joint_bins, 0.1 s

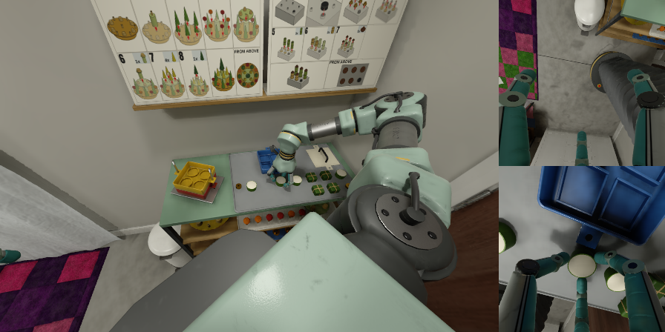R joints 93 79 -123 113 -123 73 -34, 347 -449 37, 0 0 -100, -63 -78 0, 45, tips 0 -30 147, 26 15 147, -27 15 146. L joints 112 61 -86 124 -114 129 -60, 369 287 336, 0 0 -100, 19 -98 0, 142, tips 0 82 147, 71 -41 147, -71 -41 147. Torso joints 400. Base. Head -39 48. Camera 86 -51 633, 52 -42 -74, -63 -78 0

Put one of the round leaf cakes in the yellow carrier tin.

128 128 128 128 128 128 128 51 128 128 128 128 128 128 128 128 128 128 128 128 128 128 128 128 255 128 128 128 128 128 128 128 128 128 128 128 128 128 128 128
